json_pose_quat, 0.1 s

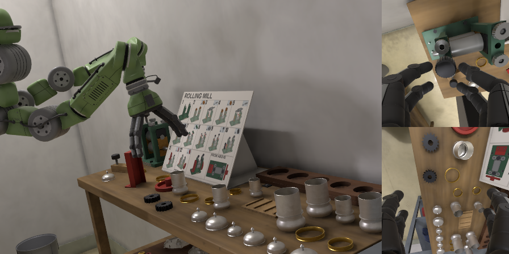R 380 -499 183, 15 -15 -98, 99 1 15, 126, tips 18 -74 147, 18 74 147, -18 74 147, -18 -74 147. L 596 75 202, -10 3 -99, -28 -96 0, 40, tips 18 28 147, 18 -28 147, -18 -28 147, -18 27 146. Base. Camera -193 -1706 430, 48 86 -16, 84 -51 -17
{"right": {"position": [0.380, -0.499, 0.183], "rotation": [0.104, 0.703, 0.704, -0.001], "gripper": 0.126, "thumb": [0.018, -0.074, 0.147], "index": [0.018, 0.074, 0.147], "middle": [-0.018, 0.074, 0.147], "ring": [-0.018, -0.074, 0.147]}, "left": {"position": [0.596, 0.075, 0.202], "rotation": [0.010, -0.988, 0.143, 0.053], "gripper": 0.040, "thumb": [0.018, 0.028, 0.147], "index": [0.018, -0.028, 0.147], "middle": [-0.018, -0.028, 0.147], "ring": [-0.018, 0.027, 0.146]}, "base": [0.000, 0.000, 0.000]}

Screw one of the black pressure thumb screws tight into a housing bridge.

{"right": {"position": [0.380, -0.500, 0.183]}, "left": {"position": [0.596, 0.074, 0.202], "rotation": [0.007, -0.994, 0.094, 0.053], "gripper": 0.030, "thumb": [0.018, 0.022, 0.147], "index": [0.018, -0.023, 0.147], "middle": [-0.018, -0.023, 0.147], "ring": [-0.018, 0.022, 0.146]}}
